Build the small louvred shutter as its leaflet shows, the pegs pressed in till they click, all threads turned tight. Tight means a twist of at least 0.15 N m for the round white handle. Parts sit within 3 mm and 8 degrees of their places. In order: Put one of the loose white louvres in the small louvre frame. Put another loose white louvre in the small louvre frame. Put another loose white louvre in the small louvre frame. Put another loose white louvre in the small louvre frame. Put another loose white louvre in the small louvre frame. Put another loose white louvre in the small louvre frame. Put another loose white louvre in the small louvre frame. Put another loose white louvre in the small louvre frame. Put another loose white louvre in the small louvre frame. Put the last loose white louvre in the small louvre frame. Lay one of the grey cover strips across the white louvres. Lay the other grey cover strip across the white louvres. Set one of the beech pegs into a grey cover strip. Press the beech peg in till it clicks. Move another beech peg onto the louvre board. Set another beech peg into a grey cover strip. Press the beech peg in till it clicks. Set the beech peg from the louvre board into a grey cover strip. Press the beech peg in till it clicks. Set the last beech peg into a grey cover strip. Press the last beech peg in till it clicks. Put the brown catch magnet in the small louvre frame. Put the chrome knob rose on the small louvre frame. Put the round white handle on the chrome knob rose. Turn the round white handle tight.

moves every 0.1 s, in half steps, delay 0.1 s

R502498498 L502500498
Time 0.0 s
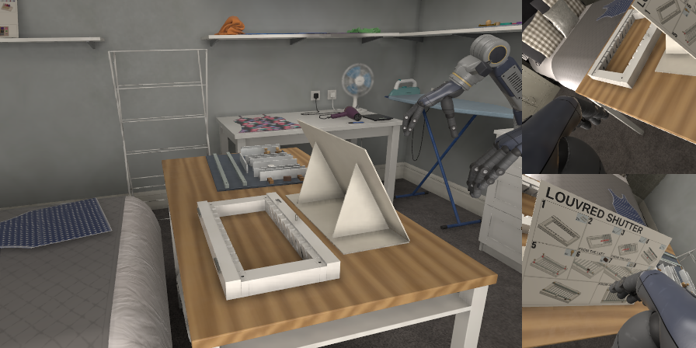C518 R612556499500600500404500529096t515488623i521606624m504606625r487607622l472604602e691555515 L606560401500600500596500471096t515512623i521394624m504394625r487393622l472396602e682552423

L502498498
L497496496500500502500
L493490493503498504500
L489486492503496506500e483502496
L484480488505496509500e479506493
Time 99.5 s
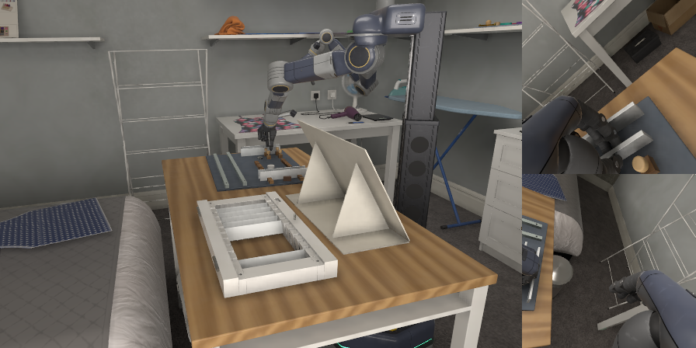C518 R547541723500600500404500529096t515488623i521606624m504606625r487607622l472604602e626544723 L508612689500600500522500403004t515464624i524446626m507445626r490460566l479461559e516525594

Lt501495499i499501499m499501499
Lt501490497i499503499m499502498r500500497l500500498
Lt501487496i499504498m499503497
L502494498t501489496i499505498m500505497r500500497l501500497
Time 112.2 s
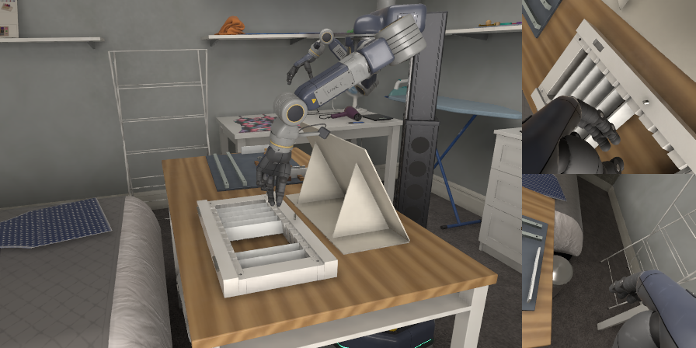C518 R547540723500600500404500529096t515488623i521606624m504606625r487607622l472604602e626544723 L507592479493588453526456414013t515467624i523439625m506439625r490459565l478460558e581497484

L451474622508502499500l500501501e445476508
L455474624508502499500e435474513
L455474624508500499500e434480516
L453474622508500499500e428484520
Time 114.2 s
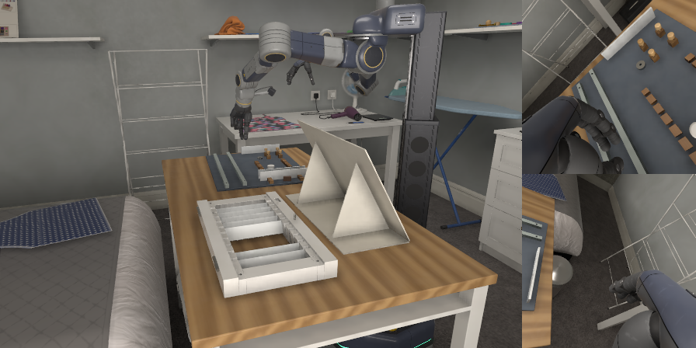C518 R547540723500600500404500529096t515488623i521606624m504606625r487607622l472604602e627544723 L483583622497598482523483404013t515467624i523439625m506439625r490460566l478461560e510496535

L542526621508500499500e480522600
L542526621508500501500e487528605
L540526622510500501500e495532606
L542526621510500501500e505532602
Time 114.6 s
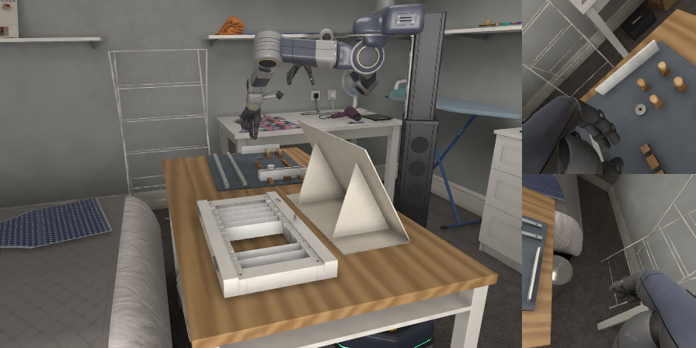C518 R547540723500600500404500529096t515488623i521606624m504606625r487607622l472604602e627544723 L492589650499599488522489403013t515467624i523439625m506439625r490460566l478461560e506501557

L542526621510500501500e513538603
L539526620508502501500e523546606
L540526622510502499500e534550606
L539526618510500499500e545550601
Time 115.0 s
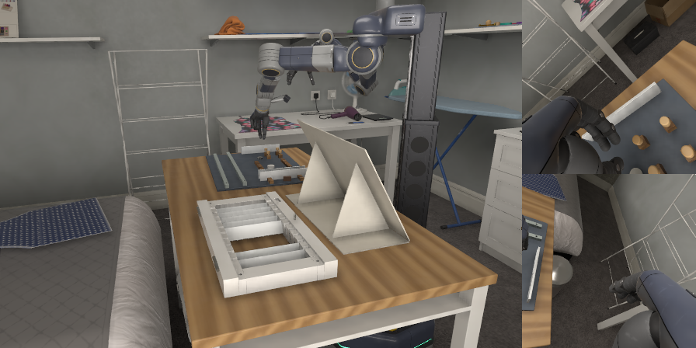C518 R547540723500600500404500529096t515488623i521606624m504606625r487607622l472604602e627544723 L501595678499600494521494402013t515467624i523439625m506439625r490460566l478461560e509510581

L533522600508500501500e549546588
L526516579506500501500
L514508542
hold
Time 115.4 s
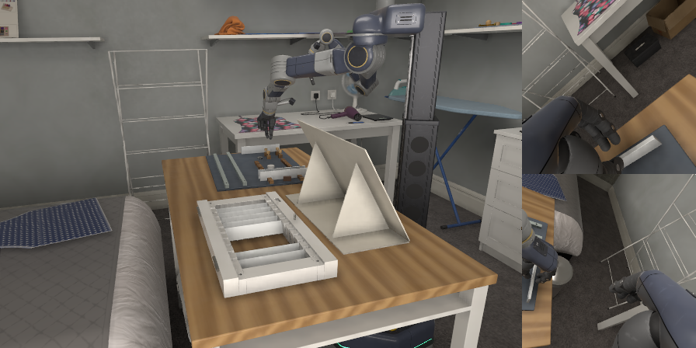C518 R547541723500600500404500529096t515488623i521606624m504606625r487607622l472604602e627544723 L508600699501600499521498402013t515467624i523439625m506439625r490460566l478461560e519519600

L497498496
hold
L501502496
L501516496502500502500
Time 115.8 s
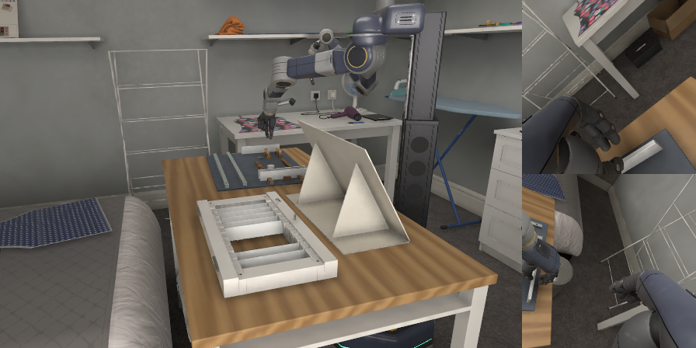C518 R547540723500600500404500529096t515488623i521606624m504606625r487607622l472604602e626544723 L508601700500600499522499402013t515467624i523439625m506439625r490460566l478461560e520520602

L499530496
L499538496502500500500
L499538496
L501530496
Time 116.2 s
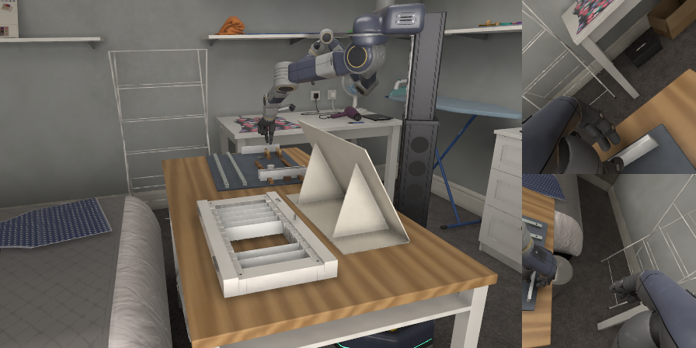C518 R547541723500600500404500529096t515488623i521606624m504606625r487607622l472604602e627544723 L508608699500600500521500402013t515467624i523439625m506439625r490460566l478461560e522525602

L501520496
hold
hold
L502498498
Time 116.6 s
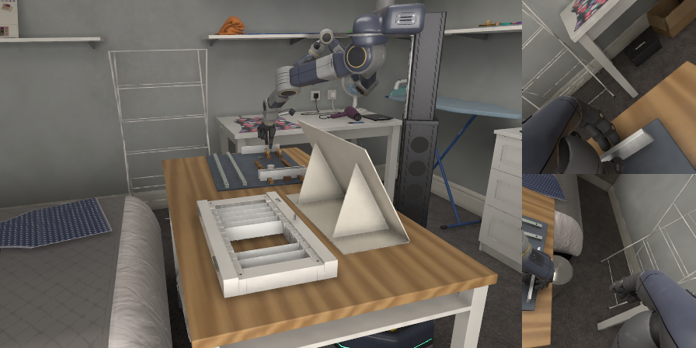C518 R547540723500600500404500529096t515488623i521606624m504606625r487607622l472604602e627544723 L507612699500600501521501402013t515467624i523439625m506439625r490460566l478461560e523529602

hold
Lt500497500i500503500m500504500
Lt500496500i500504500
Lt500496500i500504500m500505500
Lt500496500i500504500m500505500
Lt500496500i500504500m500505500
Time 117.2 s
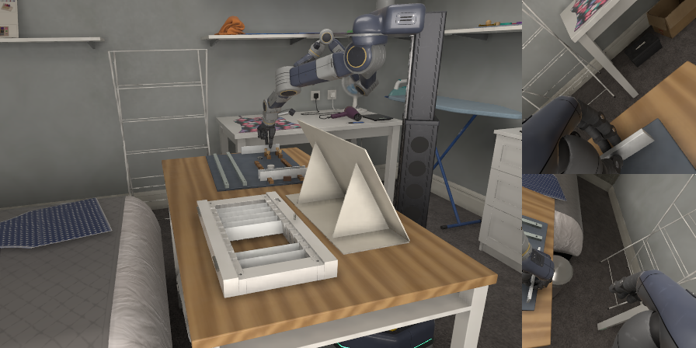C518 R547541723500600500404500529096t515488623i521606624m504606625r487607622l472604602e627544723 L507612699500600501521501402006t515464624i523443625m506443625r490460566l478461560e524529603

Lt500501500i500505500m501500500
Lt500498499i500501499m500501499
Lt500493498i500501499m500503498r500500499l501500499
Lt501488496i499503498m499505497r500500497l501500497
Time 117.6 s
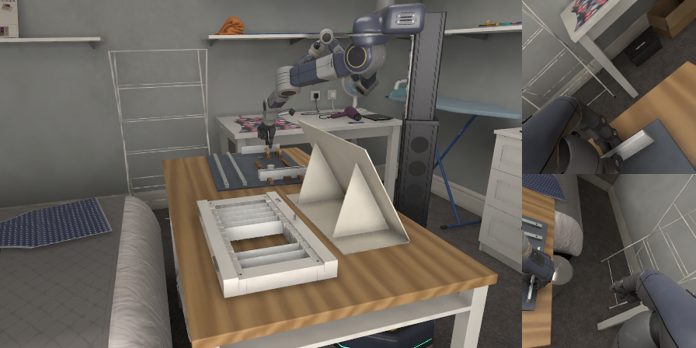C518 R547540723500600500404500529096t515488623i521606624m504606625r487607622l472604602e627544723 L507612699500600501521501402004t515465625i524446626m507445625r490460566l478461560e524529603

Lt501487496i499505498m499506497
L503492495r500500497l501500497
L504466497m500506498r500500497l501499497e490472497
L501436494e477452493
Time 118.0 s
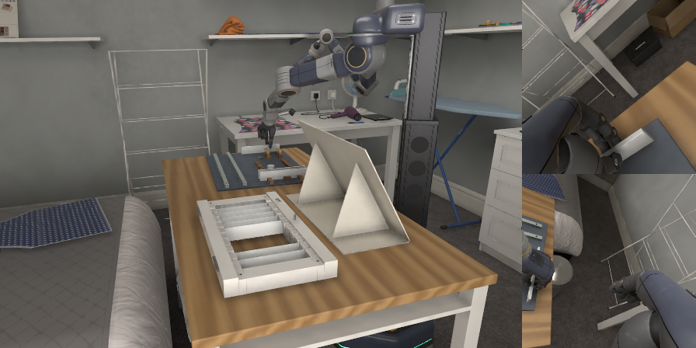C518 R547541723500600500404500529096t515488623i521606624m504606625r487607622l472604602e627544723 L508611699500600500521500402001t515462624i524445625m506445625r490460563l479461556e523529602

L495416477498500500500t501489496r500500497l500500498e466436473
L491414451496500499500l500500498e458430449
L482444416494500499500r500499497e455444426
L473480385492500497500e455462414
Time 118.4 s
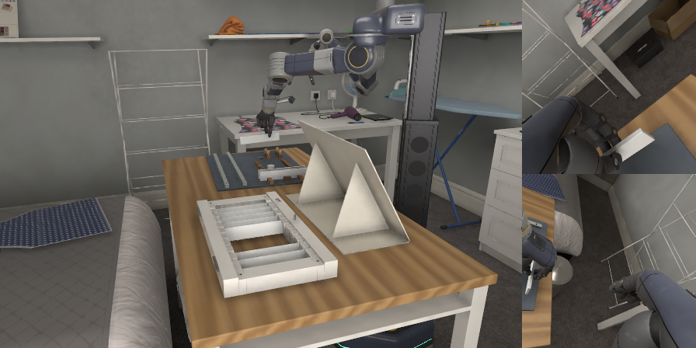C518 R547540723500600500404500529096t515488623i521606624m504606625r487607622l472604602e627544723 L506595694500600499522499402001t515462624i524445625m507445626r490460559l479460553e516515596

L470496373492498497500m499506497l500499499
L472500373490498497500
L472498375490500497500r500499499l500499499e480482404
L472500375490500497500e488482403
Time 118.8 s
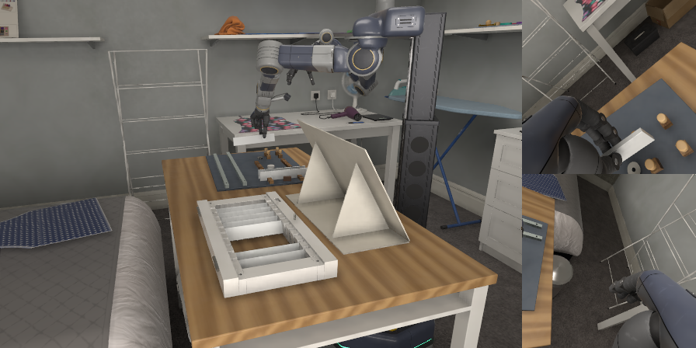C518 R547540723500600500404500529096t515488623i521606624m504606625r487607622l472604602e626544724 L500593668501600493523493403001t515462624i524445625m506445625r490459557l479459552e507507575

L472500375490500497500e495486408
L472502375490500497500r499499499l500499499e502494403
L470500375490500497500e509492406
L470498375492500497500e515492409
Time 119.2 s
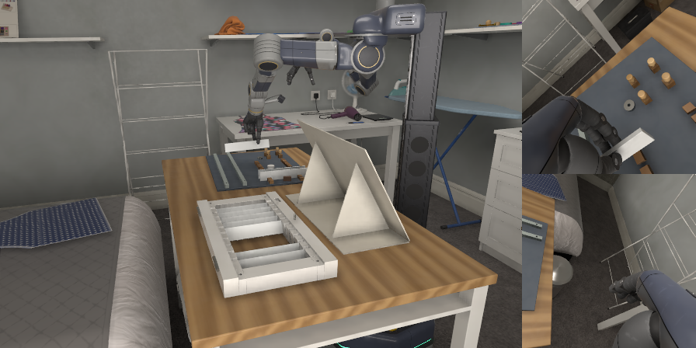C518 R547541723500600500404500529096t515488623i521606624m504606625r487607622l472604602e627544723 L493593640502599486523486404001t515462624i524445625m506446625r490458556l478459551e506503553

L470500375490500497500e521496410
L472500375490498497500e526500415
L474498376490498497500e531502419
L474498376490500497500e534498426
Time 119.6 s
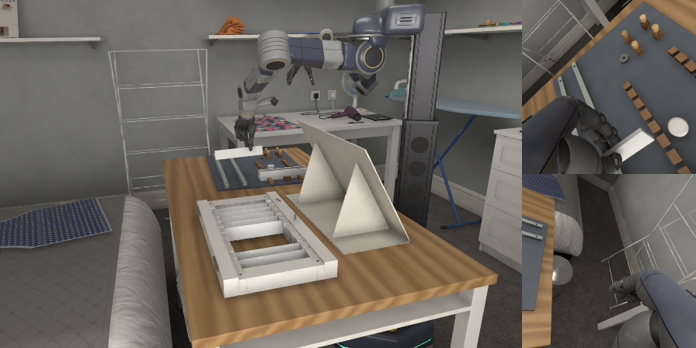C518 R547540723500600500404500529096t515488623i521606624m504606625r487607622l472604602e627544723 L486593613504598479523479405001t515462624i524445625m506446625r490457556l478458551e510502533

L480500376490500497500e538496430
L484500373490500499500e541500433
L490500374490500499500e545494437
L498500373490498497500e545494445
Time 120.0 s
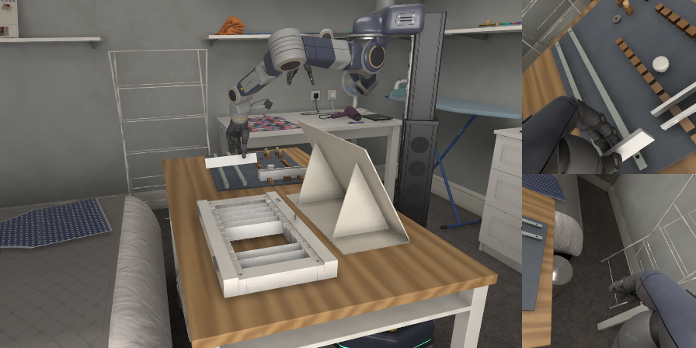C518 R547540723500600500404500529096t515488623i521606624m504606625r487607622l472604602e627544723 L481593585505596472523471407001t515462624i524445625m506446625r490457556l478458551e519501516

L504500374490498497500e549496446
L510500373490500497500e551494450
L518500374490500497500e554492454
L522500376490498497500e555494458
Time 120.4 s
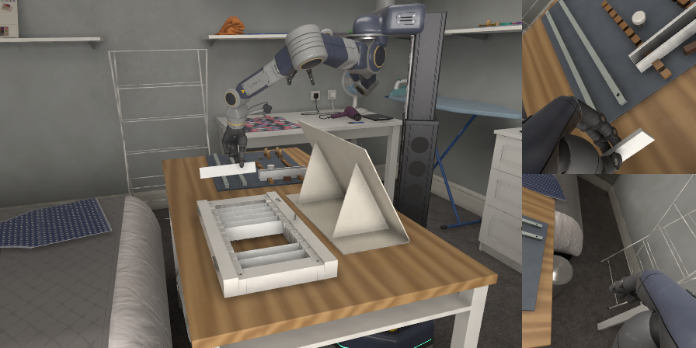C518 R547540723500600500404500529096t515488623i521606624m504606625r487607622l472604602e627544723 L481593556507593465523464410001t515462624i524445625m506446625r490457556l478458551e530500503

L531500378490498497500e557492461
L537500379490500499500e560488465
L543500381492500499500e566490466
L548500384492500497500e566492470
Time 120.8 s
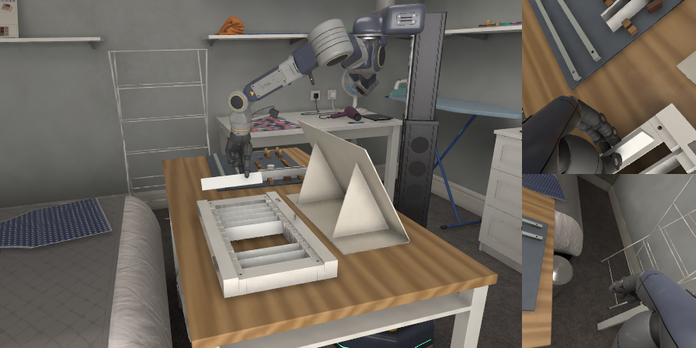C518 R547540723500600500404500529096t515488623i521606624m504606625r487607622l472604602e627544723 L488593525508590457523457413001t515462624i524445625m506446625r490457556l478458551e548497491

L550500384490500497500e559492477
L550500384490498497500e558490482
L552500383490498497500
L550502386490500499500
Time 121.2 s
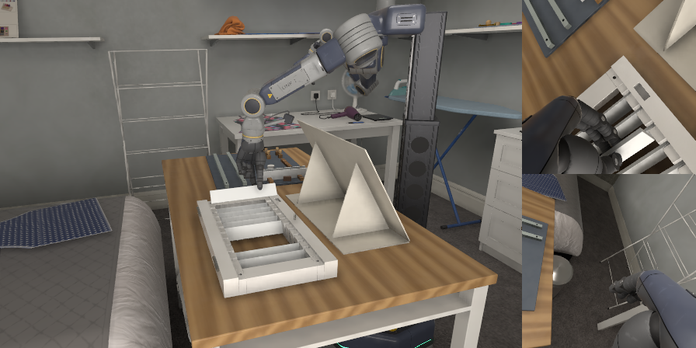C518 R547540723500600500404500529096t515488623i521606624m504606625r487607622l472604602e626544723 L497593502510587452523451416001t515462624i524445625m506445625r490457556l478458551e559496488

L545514390490500499500e543510490
L536528398492498497500e519522493
L519538424493498497500e501532496
L508540454494500499500e496528499
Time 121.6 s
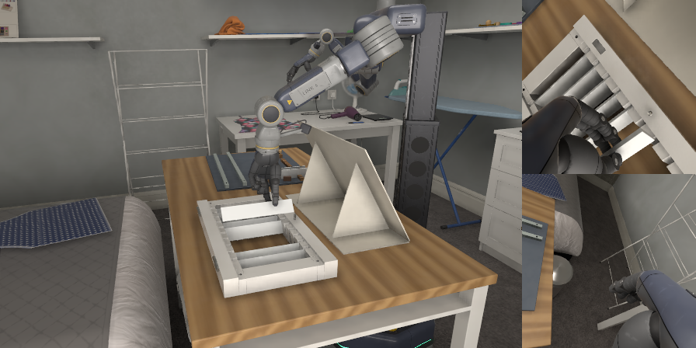C518 R547540723500600500404500529096t515488623i521606624m504606625r487607622l472604602e626544723 L507597477511584447523445419001t515462624i524445625m506445625r490457556l478458551e568499485

L501524480
hold
hold
Lt501490497i498505498m500507496
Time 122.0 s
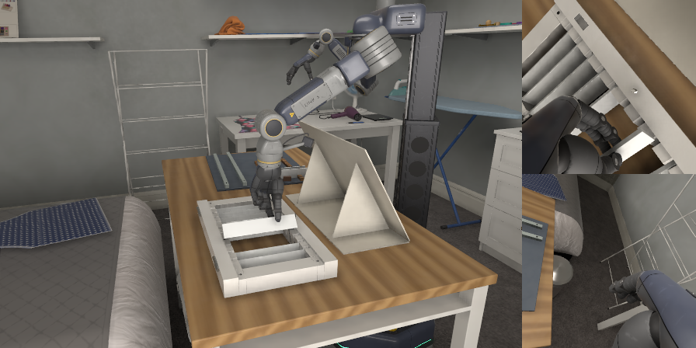C518 R546540722500600500404500529096t515488623i521606624m504606625r487607622l472604602e626544723 L507602471512582444523443421001t515462624i524445625m506445625r490457556l478458551e567503485

hold
hold
L502498498503502504500
L504498497505506507500
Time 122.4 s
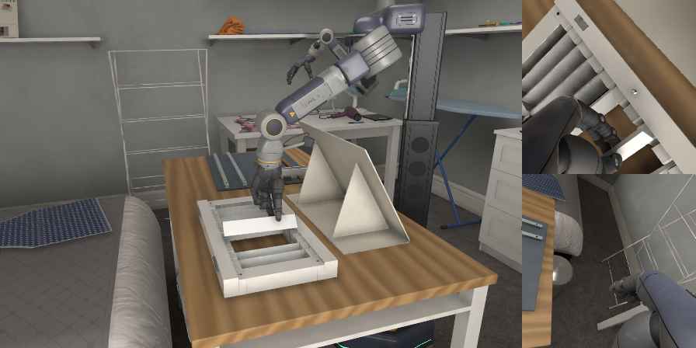C518 R547540723500600500404500529096t515488623i521606624m504606625r487607622l472604602e626544723 L507602471512582444523443421001t515462624i523445625m507446625r490457556l478458551e568503485

L504500497
L504504497503502504500
L503508495
L503510495
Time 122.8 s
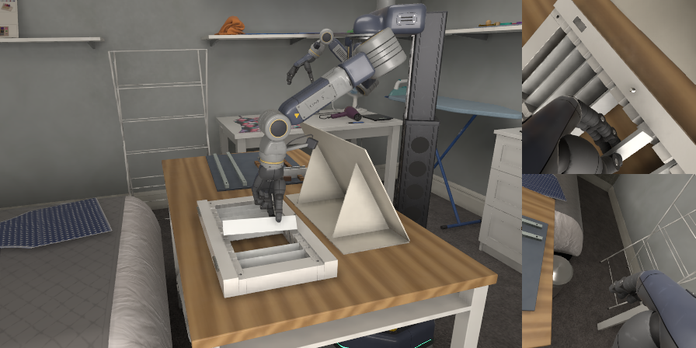C518 R547540723500600500404500529096t515488623i521606624m504606625r487607622l472604602e626544723 L508603470507584446523446419001t515462624i523445625m507446625r490457556l478458551e570505484

L506508497
L508504497
L506504497
L503506495502498498500
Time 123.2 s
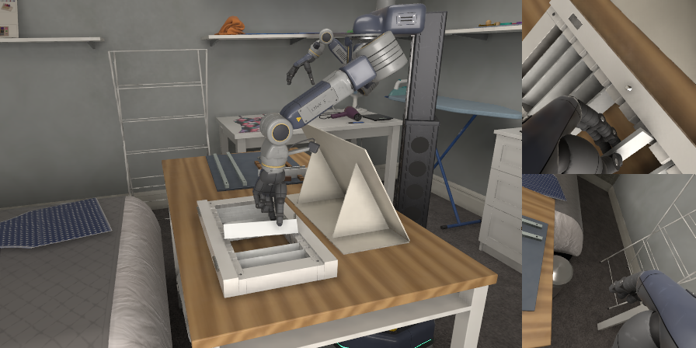C518 R546540723500600500404500529096t515488623i521606624m504606625r487607622l472604602e626544723 L508605469507584447523447419001t515462624i523445625m507446625r490457556l478458551e571506484

L501506496
L500506498502498498500
hold
L502504500500500498500
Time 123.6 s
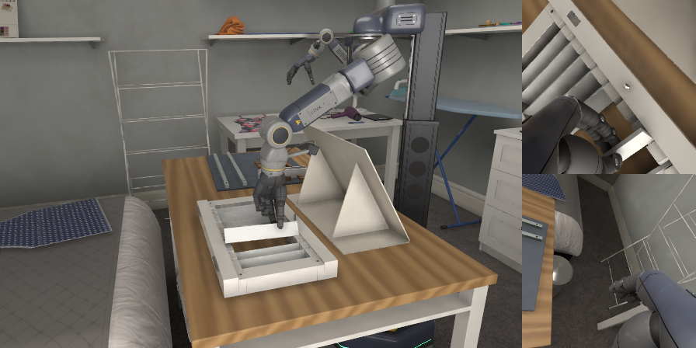C518 R546540723500600500404500529096t515488623i521606624m504606625r487607622l472604602e626544723 L508606468509585448523447418001t515463624i523446625m507446625r490457556l478458551e570508484

L503510493
L505514489500500498500
L505508493
hold
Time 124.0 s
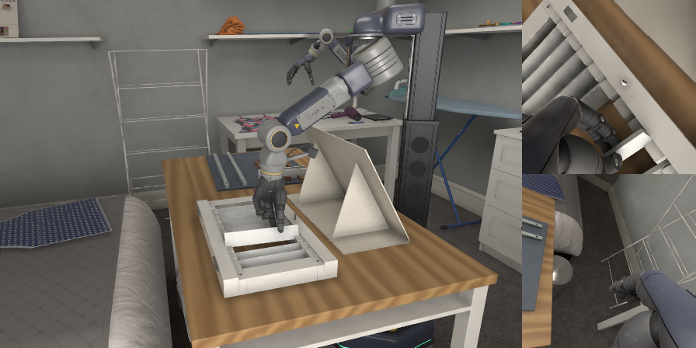C518 R547540723500600500404500529096t515488623i521606624m504606625r487607622l472604602e626544723 L509608467511585448522447418001t515463624i523446625m507446625r490457556l478458551e569510484

L502498500
hold
L502500500t501489496i500504499m499506497
L501506496496500499500
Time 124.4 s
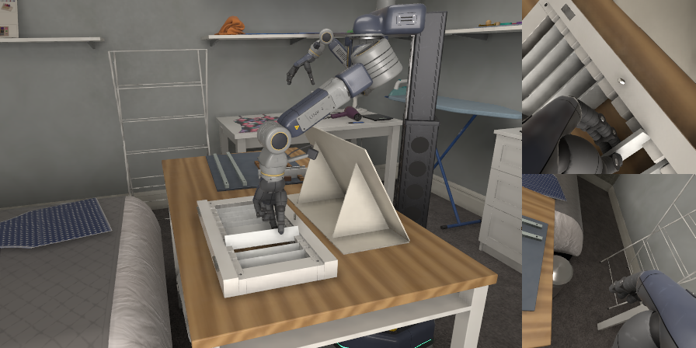C518 R547540723500600500404500529096t515488623i521606624m504606625r487607622l472604602e626544723 L509609467511584448522447418001t515463624i523446625m507446625r490457556l478458551e569510484

L503510492493500497500
L505514489495500497500e484504502
L506518489
L506516489
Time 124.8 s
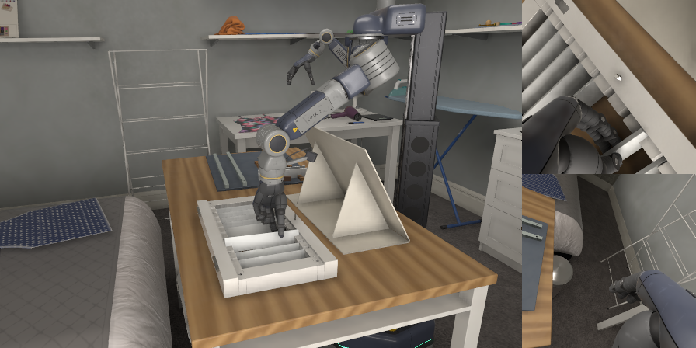C518 R547540723500600500404500529096t515488623i521606624m504606625r487607622l472604602e626544723 L509612465513583445521444420001t515462624i524445625m507446625r490457556l478458551e566512485

L505510491
L503504495
hold
hold
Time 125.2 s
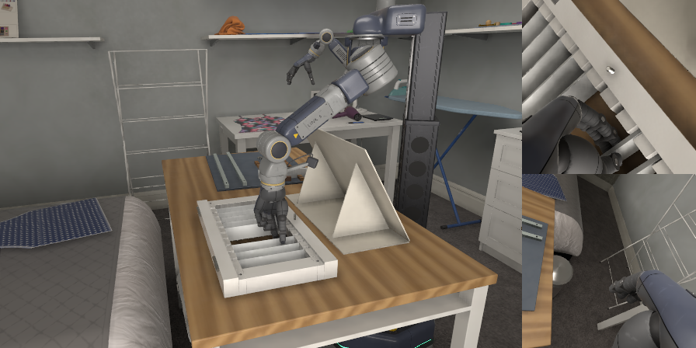C518 R547540723500600500404500529096t515488623i521606624m504606625r487607622l472604602e626544723 L510614463513583445521444420001t515462624i524445625m507446625r490457556l478458551e566513485

Lt500495499i499502499m499503499
Lt500499500i500501500m500501500
Lt500501500i500499500m500499500
Lt500503500i500497500m500497500
L502500500t500504499i500496499m500496499
Lt500503500i500496500
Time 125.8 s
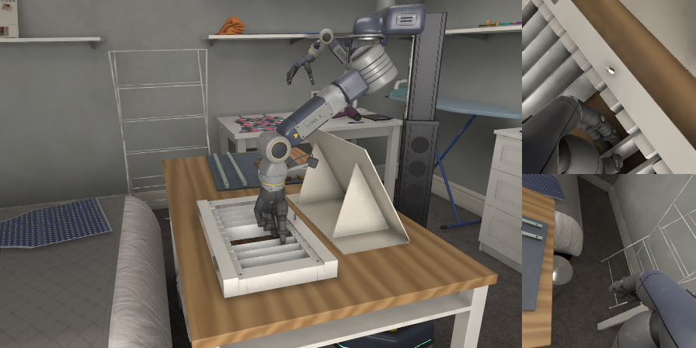C518 R547540723500600500404500529096t515488623i521606624m504606625r487607622l472604602e626544723 L510614463512583445521444420005t515464624i524443625m507444625r490457556l478458551e566513485

Lm500497500r500501502l500501501
Lr500501504l500502504
L499484510i500499500l501503504
L496460525t500501500m500499500r500501506l501501505
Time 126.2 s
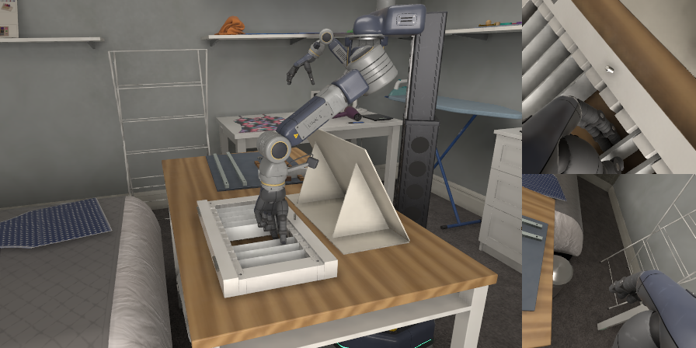C518 R547540723500600500404500529096t515488623i521606624m504606625r487607622l472604602e626544723 L510614463512583445521444420012t515467624i524440625m507440625r490458558l478459552e566513485

L491430536502500502500e508446499
L486404540508500503500r500501505l501500503e512434500
L470414559512500502500r500500502l500500502
L450450588512500502500r500500502l500500502
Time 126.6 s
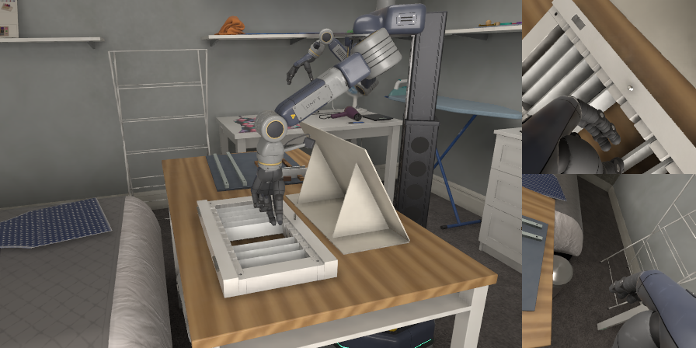C518 R547540722500600500404500529096t515488623i521606624m504606625r487607622l472604602e626544723 L507600470511584447521446419014t515468624i524439625m507439625r490460564l479461557e568503485

L437478608512500502500e451496509
L433490613512500502500e438498515
L433494613512500502500e436502519
L435492610512500502500e436510521
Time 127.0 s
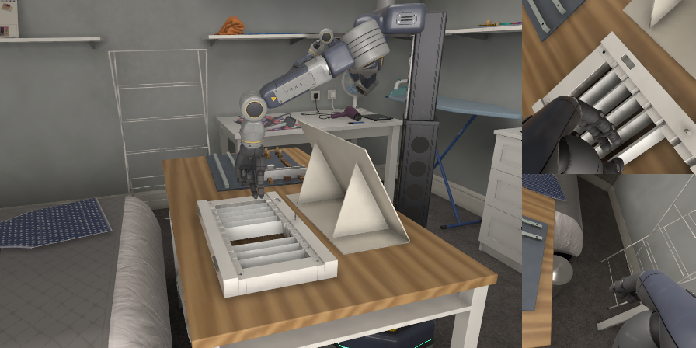C518 R546540723500600500404500529096t515488623i521606624m504606625r487607622l472604602e626544723 L494593493510589455522454414014t515468624i524439625m507439625r490460566l478461559e559499487

L435488610513500504500e437516523
L435490612513500504500e434514530
L438494614515502504500e434518534
L442492615515502504500e437516537
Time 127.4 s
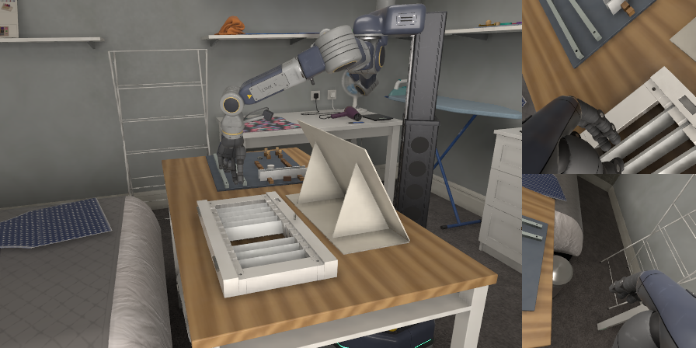C518 R547540723500600500404500529096t515488623i521606624m504606625r487607622l472604602e626544723 L480591518508593464522463410014t515468624i524439625m507439625r490460566l478461559e545502493

L453494620513500504500e441518539
L463498623515500504500e447516540
L482500626515500504500e455516537
L502504627517500506500e468516529
